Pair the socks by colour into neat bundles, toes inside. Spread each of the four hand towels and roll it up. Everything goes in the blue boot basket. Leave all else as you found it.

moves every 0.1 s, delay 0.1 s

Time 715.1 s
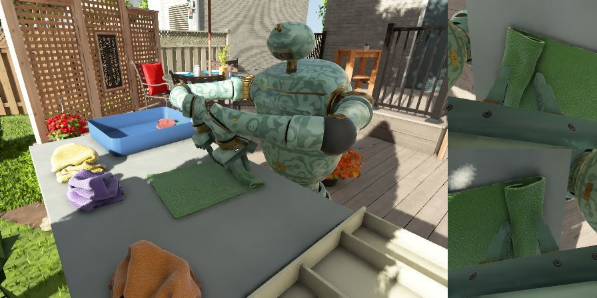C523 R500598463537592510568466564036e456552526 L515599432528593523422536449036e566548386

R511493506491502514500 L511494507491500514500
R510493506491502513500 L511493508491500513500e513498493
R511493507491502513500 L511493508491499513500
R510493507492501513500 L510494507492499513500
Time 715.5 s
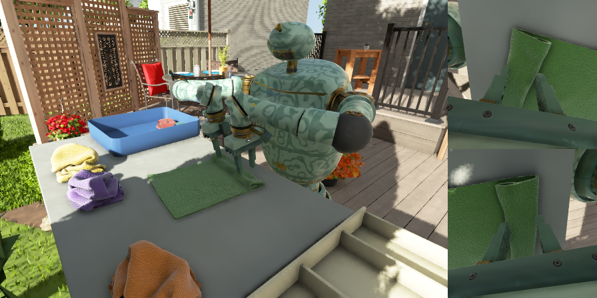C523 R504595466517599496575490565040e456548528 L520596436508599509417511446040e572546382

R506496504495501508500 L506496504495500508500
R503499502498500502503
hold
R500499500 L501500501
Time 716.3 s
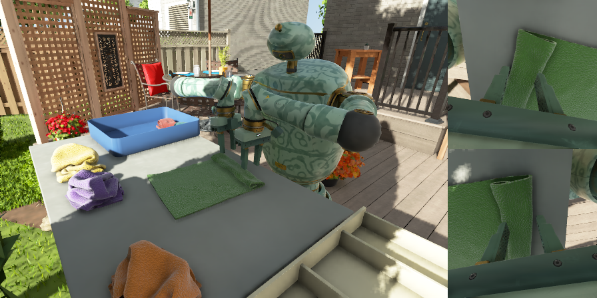C523 R506594467507599489576501565043e456546528 L522595437498600503417500445040e574545382

R503510503498506508500 L501510502495500507500
R503512503497507510500 L501511503494500509500
R503512502497506509500 L501511502495501508500
R502512502498504506500 L500511502497501505500
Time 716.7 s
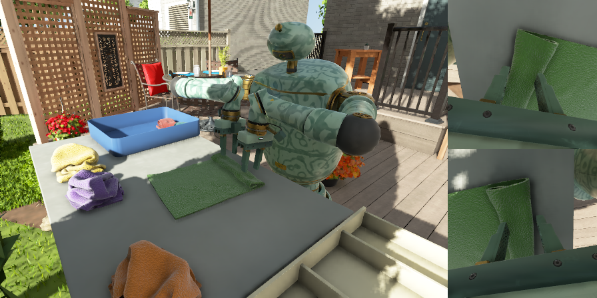C523 R507599468493599485581514557043e457546524 L522600438487599496417486446040e574548382

R501512501 L500512501
R500512501 L501512500
R500511501500500500493 L501511500500500500496
R499506499 L499506500
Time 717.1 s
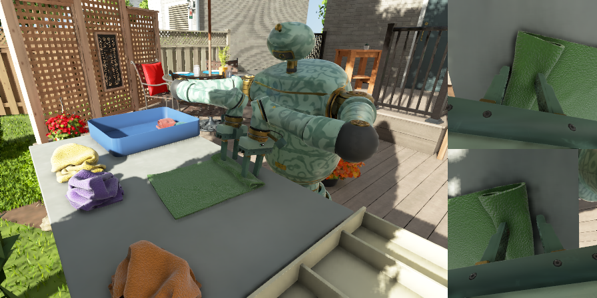C523 R507604468491598485581516556038e457549523 L522605438485599495417485446036e574552382

R498501499501500499492 L498501499500500499494
R498500499 L498500498
R498500499500499499492 L497500498501500499492
R497499498500500499500 L497499498
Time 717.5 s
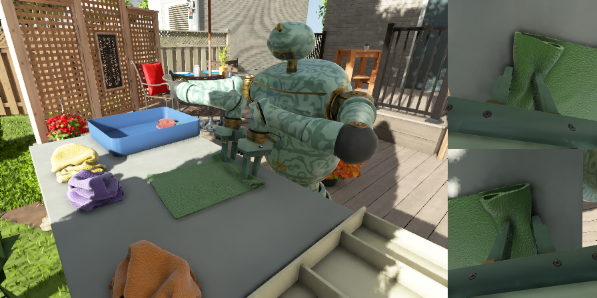C523 R506605468492599486581515557023e457549524 L521605437486599495417486446023e574552382

R497499498501500499494 L497499499500500499495
R497500498 L497499498500500499500
R497500499500500499493 L498500498501500499492
R498500499 L498500499
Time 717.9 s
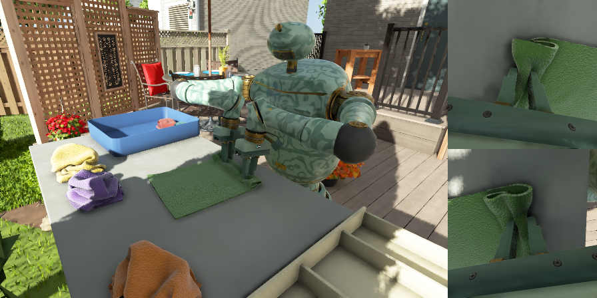C523 R505604467494599486581513557013e457549525 L520605436488599496417488446011e573552382

R499500499500500500494 L499500499500500500496
R499500499 L499499499
R498498499501500499500 L499498499500500499500
R497492499504500494500 L497492498503500494500
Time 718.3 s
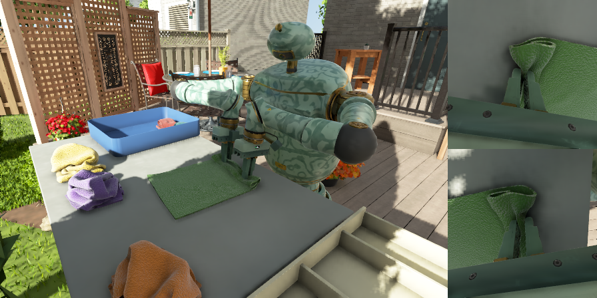C523 R504604466495599487581512557010e457549525 L519605436488599496417488446007e573552382

R495485498507499490500 L495485497507500490500
R493486496507499489500 L493485496508500489500
R492490494507499489500 L491489495507501490500
R491493494506499489500 L490492494506501490500
